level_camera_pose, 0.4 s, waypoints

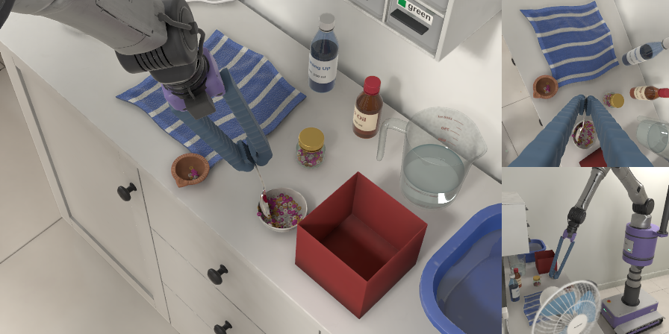R -16 1108 829, 27 93 25, 92 -33 22, 0. Camera 1191, -1 81 59, 100 1 0
R496777457527593525592467522000

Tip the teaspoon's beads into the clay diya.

R496778457530592526591465520000
